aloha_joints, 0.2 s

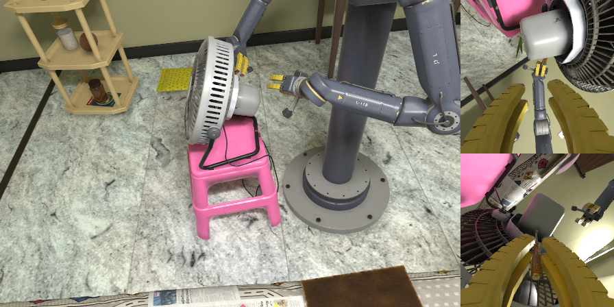R joints 34 32 -88 45 -29 91 53, 457 -164 664, 0 100 -2, -71 1 70, 10. L joints -26 21 -14 128 72 -58 -74, 311 79 785, 44 -77 -47, 82 13 55, 35. Camera 423 1111 1589, 6 -67 -74, -100 2 -10
[-0.449, 0.375, -0.237, 2.232, 1.263, -1.014, -1.299, 0.31, 0.588, 0.560, -1.531, 0.787, -0.512, 1.586, 0.924, 0.09]

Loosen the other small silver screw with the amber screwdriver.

[-0.449, 0.375, -0.237, 2.232, 1.264, -1.014, -1.299, 0.31, 0.574, 0.558, -1.487, 0.789, -0.546, 1.576, 0.738, 0.00]
